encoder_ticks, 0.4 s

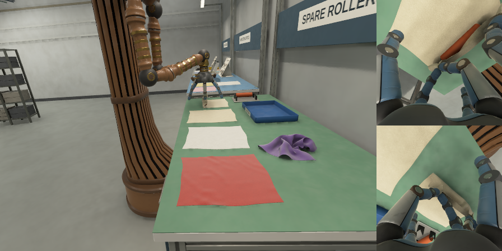R joints -88 -9 54 114 7 -109 -53, 444 -54 888, 0 0 -100, 2 100 0, 0, tips 0 -12 177, 115 0 177, 0 7 175, -116 0 177. L joints -4 -8 -16 117 -3 -109 108, 444 102 886, 0 1 -100, -1 -100 -1, 0, tips 0 13 175, 116 0 177, 0 -6 173, -115 0 177. Torso joints 544. Base. Camera 436 -1435 1186, -9 93 -34, 100 7 -7
1050,1949,2666,3347,2129,808,1445,0,0,-12,177,115,0,177,0,7,175,-116,0,177,2006,1960,1867,3375,2017,809,3278,0,0,13,175,116,0,177,0,-6,173,-115,0,177,544,0,0,2048

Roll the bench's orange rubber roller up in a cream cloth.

1054,1968,2681,3315,2111,828,1418,0,0,-3,171,115,0,177,0,-4,168,-116,0,177,2009,1975,1869,3341,2022,829,3276,0,0,9,172,116,0,177,0,2,168,-115,0,177,544,0,0,2048
